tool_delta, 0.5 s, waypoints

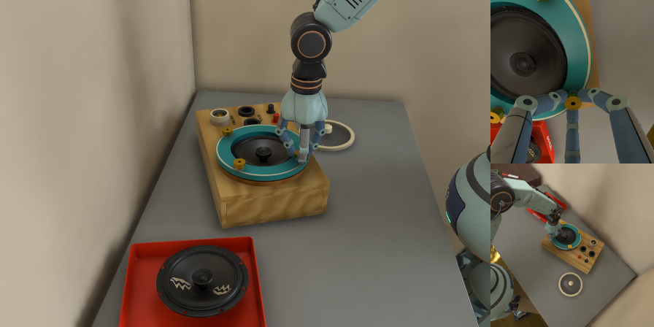R 119 550 823, 0 100 0, 86 0 -51, 19, tips 0 -16 146, 16 8 146, -15 9 146. Base. Camera 688, 0 58 82, 100 -1 0

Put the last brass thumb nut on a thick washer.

R500500501500500628485t500509496i487495494m511493495 B500500500
